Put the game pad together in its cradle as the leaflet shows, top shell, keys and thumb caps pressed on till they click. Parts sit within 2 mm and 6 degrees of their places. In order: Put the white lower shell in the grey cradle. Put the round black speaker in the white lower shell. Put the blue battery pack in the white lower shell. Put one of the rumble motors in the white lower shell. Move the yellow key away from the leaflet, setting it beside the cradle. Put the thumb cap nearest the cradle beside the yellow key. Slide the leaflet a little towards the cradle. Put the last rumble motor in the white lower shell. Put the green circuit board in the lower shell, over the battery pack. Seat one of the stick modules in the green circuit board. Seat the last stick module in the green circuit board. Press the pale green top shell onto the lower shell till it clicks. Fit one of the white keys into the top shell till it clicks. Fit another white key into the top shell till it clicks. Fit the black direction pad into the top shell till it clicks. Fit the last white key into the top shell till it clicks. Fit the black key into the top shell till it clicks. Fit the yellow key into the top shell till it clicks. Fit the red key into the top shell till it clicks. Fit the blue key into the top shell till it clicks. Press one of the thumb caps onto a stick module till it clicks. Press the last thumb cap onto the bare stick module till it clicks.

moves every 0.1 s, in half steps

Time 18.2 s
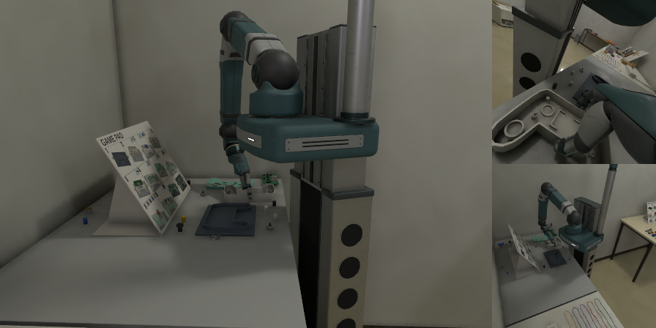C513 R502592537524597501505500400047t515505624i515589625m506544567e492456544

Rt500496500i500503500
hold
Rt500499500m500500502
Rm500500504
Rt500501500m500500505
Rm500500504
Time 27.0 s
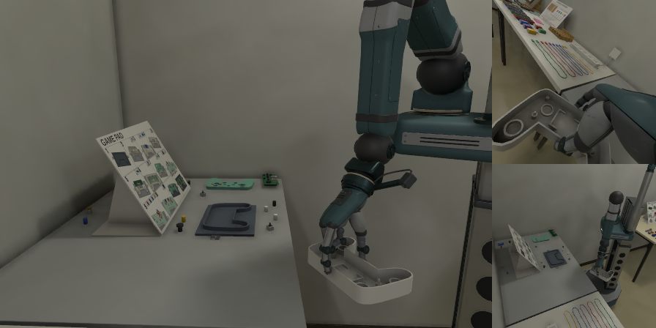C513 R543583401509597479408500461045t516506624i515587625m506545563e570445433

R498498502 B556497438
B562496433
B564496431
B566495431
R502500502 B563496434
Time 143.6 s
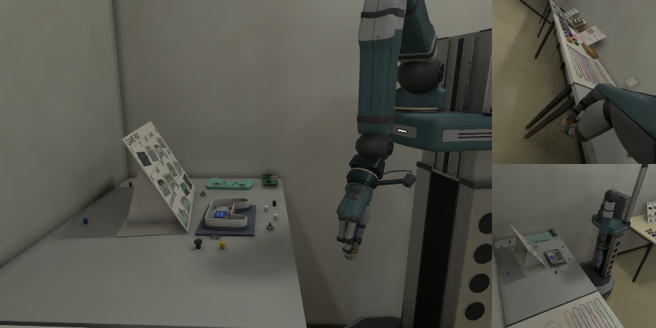C513 R558585414496600495435494425005t516533625i515560625m507545563e579447444

B448499515
B453499514
B459499511
B466499508
B473500506
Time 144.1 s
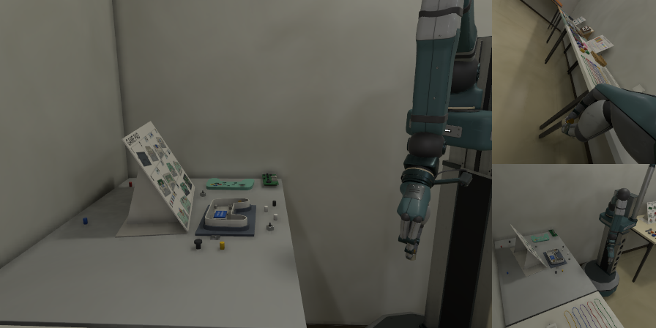C513 R587585414497600495439494421005t516533625i515560625m507545563e605447444

B482500504
B489500504
hold
hold
hold
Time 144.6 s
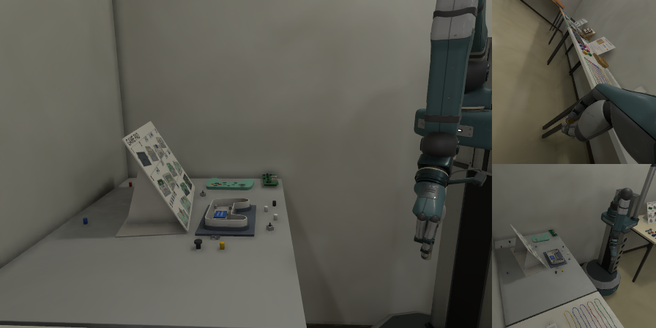C513 R593585414497600495439494421005t516533625i515560625m507545563e611447445

hold
hold
R477498513502508498500
R450496529502516498500
R427494541504522496500
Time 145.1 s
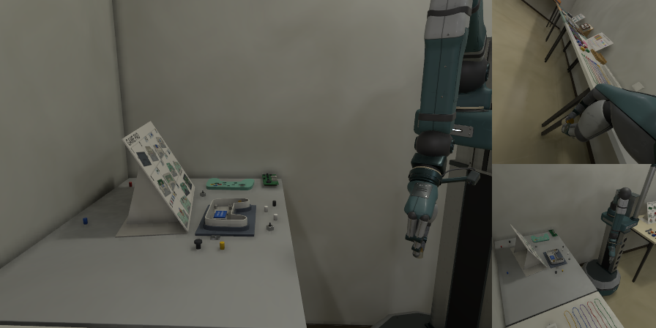C513 R590585415497600496436495423005t516533625i515560625m507545563e609446447

R413494548504524496500
R404492554504526496500
R402492556504526494500t500510497
R402494558504526494500
R402494558504524496500
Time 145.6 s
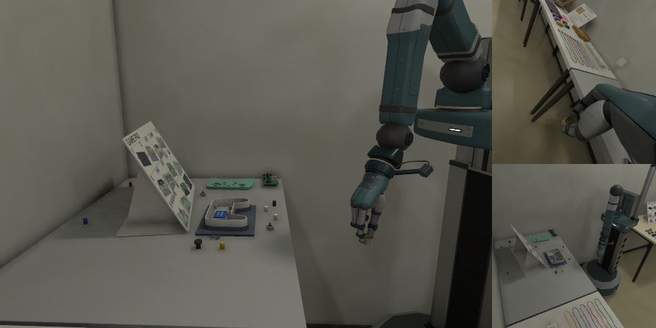C513 R566584428501600499420501440005t516533625i515560625m507545563e598444460

R402494558504524496500
R402494558504522494500
R402494560504522494500
R402492560502520494500
R404494558502520494500
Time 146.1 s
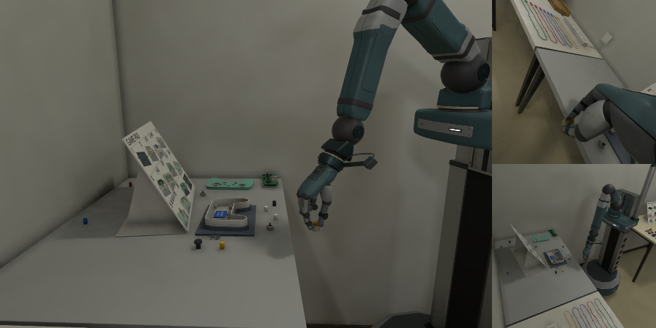C513 R538582444508600502409508460005t516533624i515560625m507545563e590446472

R404494558502518494500
R404496558502516494500
R404496558502516496500
R404498558502516496500
R404498558502514494500
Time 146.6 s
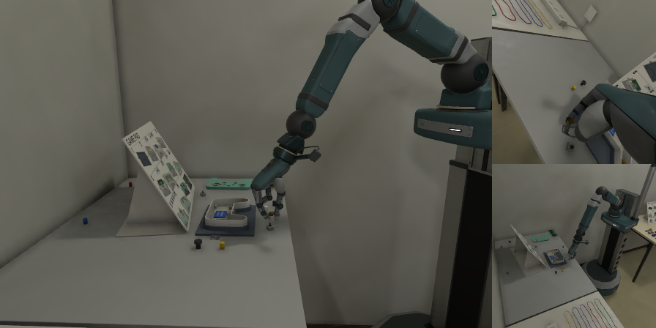C513 R515581457514599503404514474005t516533624i515560625m507545563e582453482

R406502556502514494500
R410506554500512496500
R431512542500510498500
R454516529500506498500
R477512517
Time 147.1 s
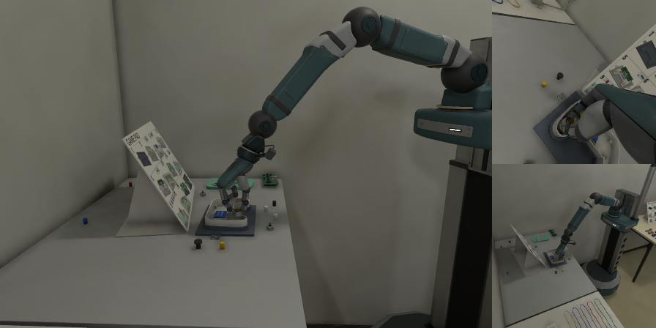C513 R493584471520598502403520486005t516533624i515560625m507545563e574467488

hold
hold
hold
R502510500502498500500
R502520500502494498500
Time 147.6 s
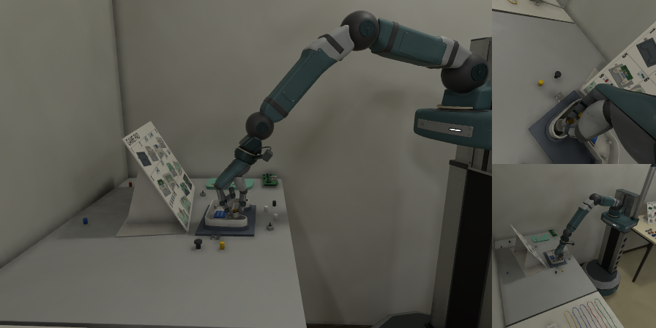C513 R492585471519598502403519485005t516533624i515560625m507545563e574468488

R502522500
R502518500
R500512500
R500506500
R498504500
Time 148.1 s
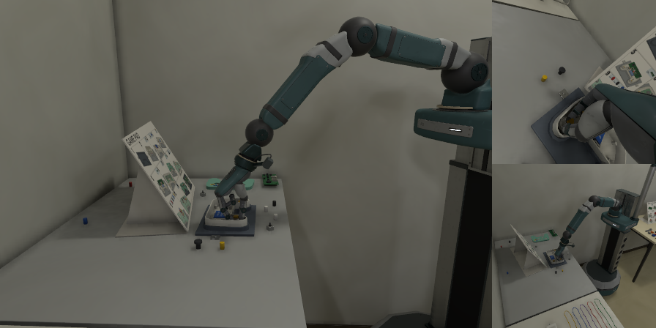C513 R492589471520598504403520484005t516533624i515560625m507545563e573472488

R496502500
R498504500
R502506500
hold
hold
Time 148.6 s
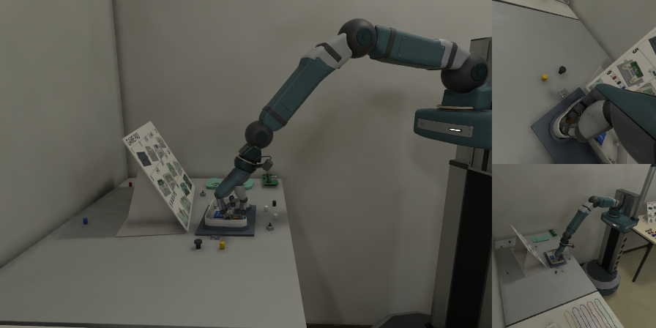C513 R492590471520598504403520484005t516533624i515561625m507545563e572473488

hold
Rt500505499i501495499
Rt501500500i500499500
Rt500498500i500502500
Rt500496500i500504500
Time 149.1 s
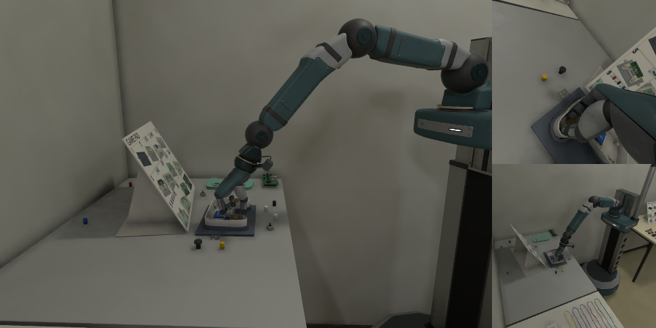C513 R492590471520598504403520484008t516531625i515562626m507545563e572473488

Rt500495500i500505500m500500502
Rm500497504
Rm500500505
Rt499498500m500498506
Rt499498500m499500507
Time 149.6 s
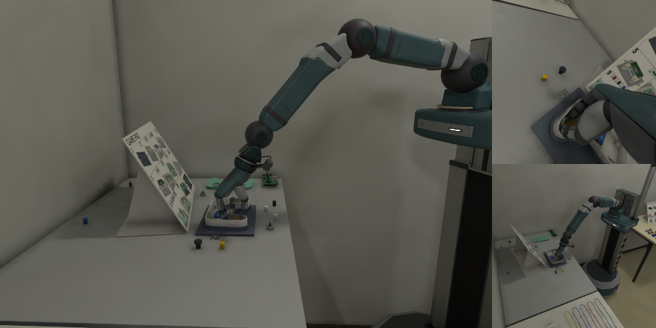C513 R492590471520598504403520484011t516528624i515567626m507543569e572473488

hold
Rt499497500
Rt498497500m500501502
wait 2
R502478504t498497500
R503456512500500500500t498495500i500501499
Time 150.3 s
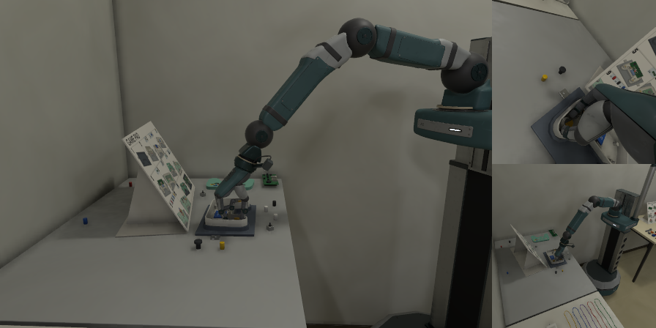C513 R492589471520598504403520484012t515528624i515567626m506544574e573471488

R509454543502502502500
R517468573504504504500t500499501
R520482592504506506500t501501500
R520494598506506506500t501502500
R519502599506506504500
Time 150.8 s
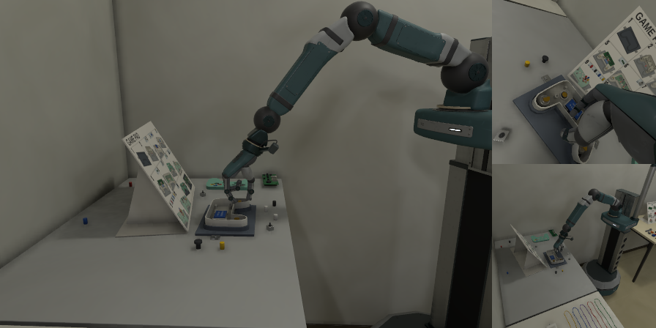C513 R496581490515599506402516488016t515525624i516568625m506544574e576460497

R521506602506508504500
R521506602506508504500
R521508602506508504500
R521508600506508504500
R520508594506508504500
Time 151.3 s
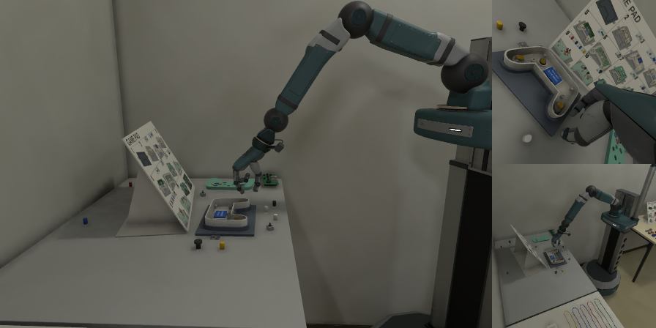C513 R501583514512599510401513496015t515525624i516568625m506544574e577458510

R517506577506506504500
R512506555504504502500
R506502530
hold
R500500504
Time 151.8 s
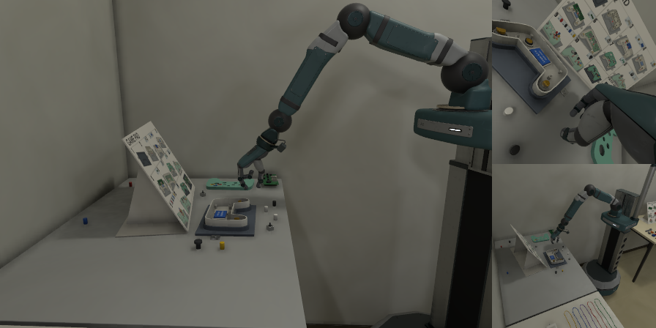C513 R504584529510599512401510500015t515525624i516568625m506544574e578458516

hold
hold
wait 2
R502500502
hold
hold
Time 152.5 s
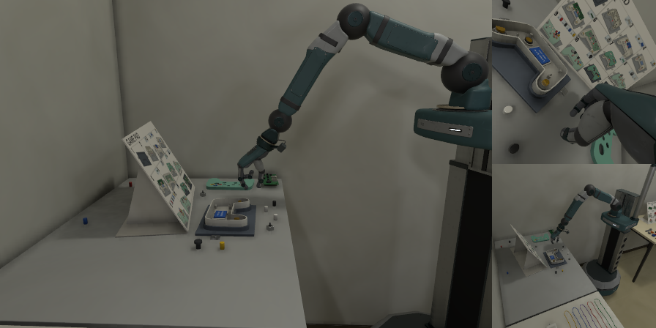C513 R504584529510599513401511500015t515525624i516568625m506544574e578458516

R500500500500500500500
hold
B495500504
B483500517
B468499533
R504494498 B458498545
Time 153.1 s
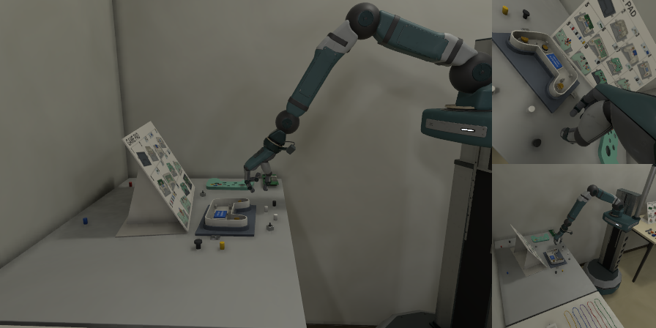C513 R512585520510599513401511494015t515525624i516568625m506544574e585458513

B457498545
R500500498 B465499536
R498504500 B479500520
hold
R496504502
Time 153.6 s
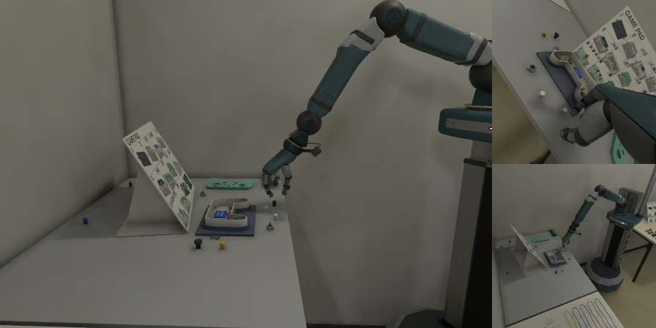C513 R524584508508599514402510485015t515525624i516568625m506544574e599458507

hold
hold
hold
hold
R500500504
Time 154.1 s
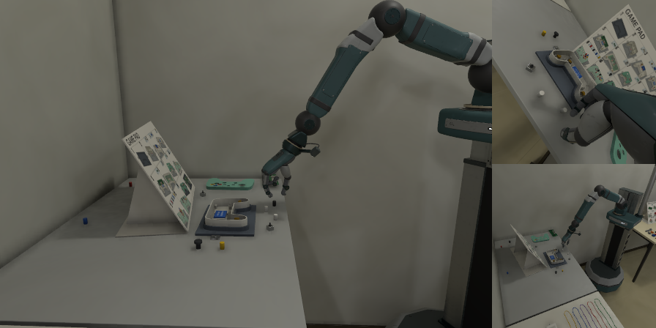C513 R523585509508599514402511485015t515525624i516568625m506544574e599458507

R502496526502502502500
R503494552504504502500
R503492576504508504500
R504490594506510504500
R505488605508508505500
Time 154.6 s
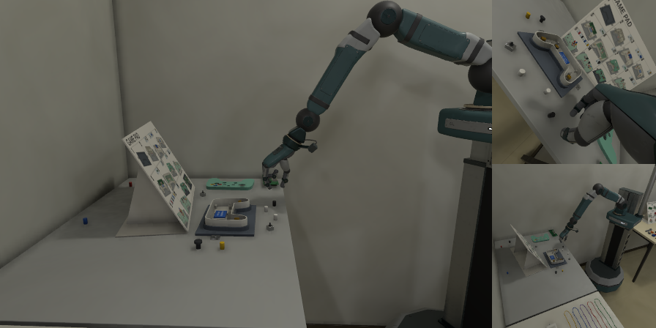C513 R524583527506598517401508491015t515525624i516568625m506544574e600457515

R505488607508508505500
R505490607508508505500
R505492607508508505500
R507492607508508505500
R507492607510508503500
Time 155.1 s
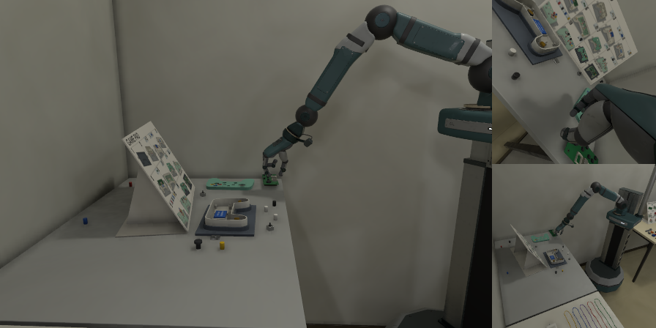C513 R525580555504597524400505500015t515525624i516568625m506544574e603457528

R505492609510508503500
R505494607510508503500
R507498607510508503500
R507502601510506503500
R505510578508504503500
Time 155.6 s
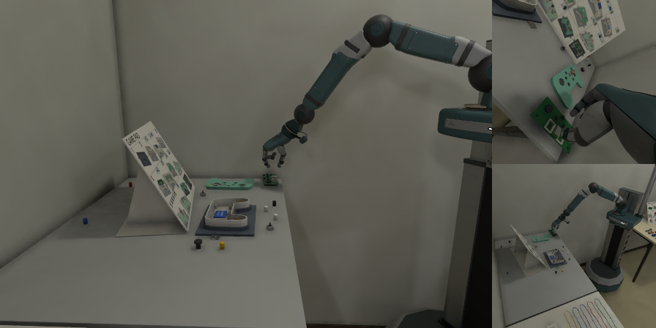C513 R526579583504595532400502506015t515525624i516568625m506544574e605461540

R503518550504504500500
R502514526502502500500
hold
hold
hold
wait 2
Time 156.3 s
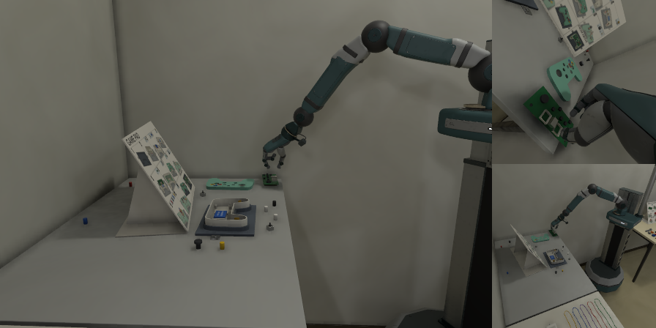C513 R527582587504594533400502508015t515525624i516568625m506544574e605465543

hold
R500500498
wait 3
R500516500
R498532498
R498538498
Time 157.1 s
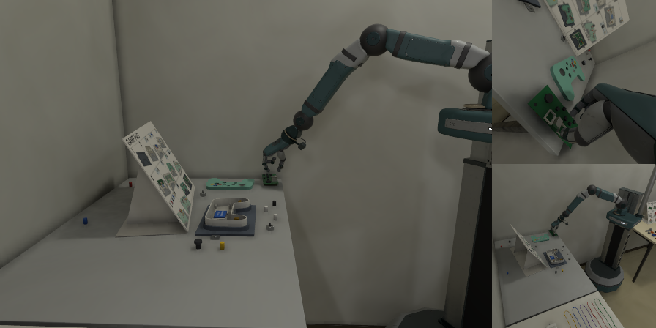C513 R527585587504594533400502508015t515525624i516568625m506544574e605468543

R500532500
R500528500
R500524500
R500514498
hold
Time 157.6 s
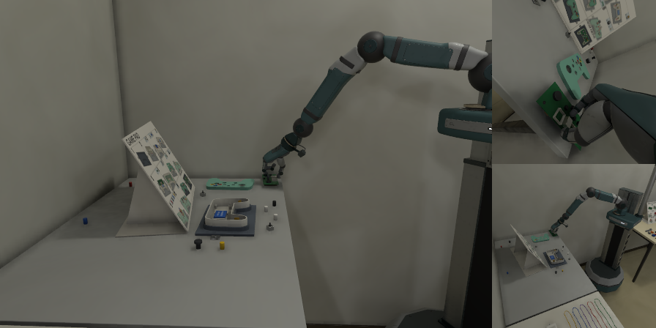C513 R526592587504594533400502507015t515525624i516567625m506544574e603473544

hold
R500502500t500505500i499497500
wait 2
Rt500499500i500496500
hold
Ri500496500
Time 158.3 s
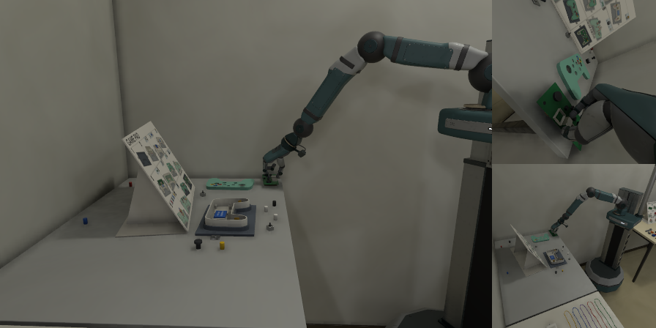C513 R526592587504594533400502507011t515528624i515564625m506544574e603473544

Ri500495500
hold
R502502500500500500500i500495500
Ri501495500
Ri501494500
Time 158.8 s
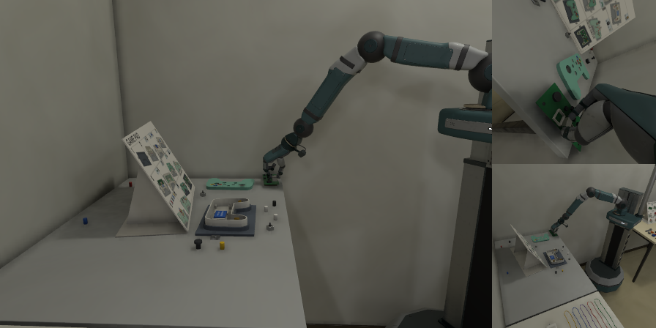C513 R526592587504594533400501507009t515527624i516558626m506544574e603473544

Rt500501500i500497500
Rt501507499i501495498m500500499
Rt501512497i501491496m500500497
Rt501515496i502488495
R500502500m500500497
Rt501514496m500500497
Rm500500497
Ri502488496m500500497
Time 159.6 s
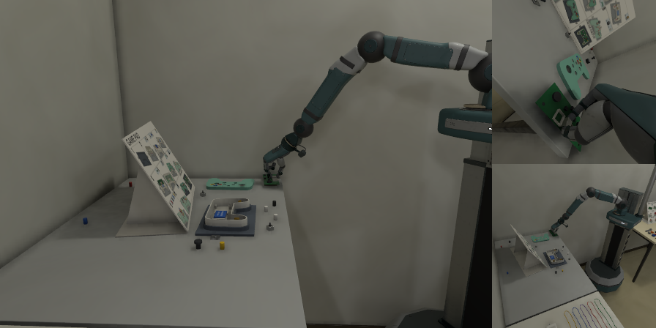C513 R527592587504594533400501508006t515529624i516557625m506544569e603473544

R500498500
R504476498m500500497
R516454495500498498500t501512497i502489496m500500497
R549448483502496494500t501507499i501493498m500500497
R580454473503496492500t501506499i501494498m500501497
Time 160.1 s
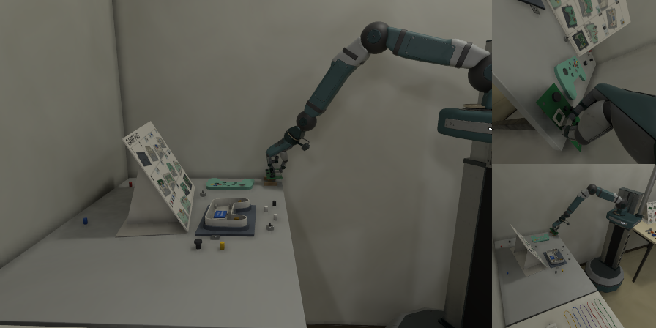C513 R532584585505594534400503506007t515529624i516557626m506544565e606464543

R598464472i501493498m500500499
R606470477500504498500t501508498i501492497
R607474483500510502500t501510498i501490497m500500499
R609474487498514506500t501511497i502489496
R611474491498516506500t501513497i502488496
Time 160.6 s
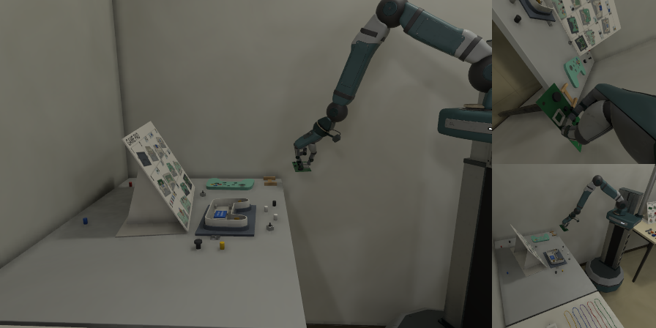C513 R559576579506594534401502511007t515529624i516557626m506545563e617445541

R611474493500516506500t501514496i502487495
R609474495502514502500t502514496
R605476493502508496500
R585480492503504492500
R561486494503500492500
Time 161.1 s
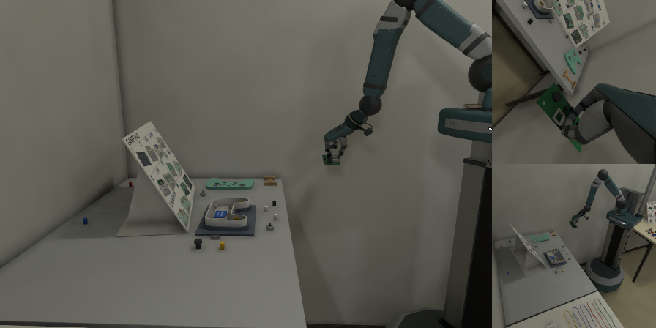C513 R586569576508593535402501521006t515530624i516557626m506545563e629433541

R532494498
R512498501500500496500t501511497i502489496
R504500502t501507498i501493497
Rt501506499i501494498
Rm500500501
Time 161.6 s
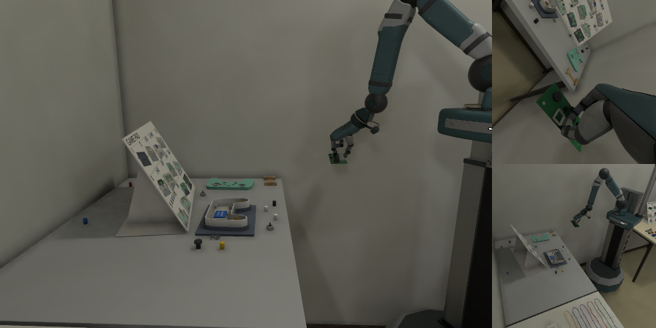C513 R590568575511593535402504520007t515529624i516558625m506545563e631432540

hold
Rm500500502 B503500503
B512500513
B525501526
R494502498 B537501535
